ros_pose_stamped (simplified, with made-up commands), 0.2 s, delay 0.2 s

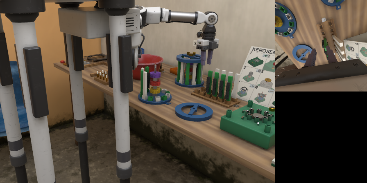R 791 30 203, -1 -1 -100, 99 -12 -1, 34. Base. Camera -345 -803 558, 59 73 -35, 78 -63 0
pose: {position: {x: 0.7909, y: 0.0302, z: 0.2029}, orientation: {x: -0.748, y: -0.663, z: 0.009, w: 0.000}}
gripper: {position: 0.0338}
base: {forward: 0.0000, left: 0.0000, turn_left: 0.000}

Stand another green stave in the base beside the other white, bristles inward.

pose: {position: {x: 0.8088, y: 0.0067, z: 0.1589}, orientation: {x: -0.709, y: -0.705, z: 0.009, w: 0.001}}
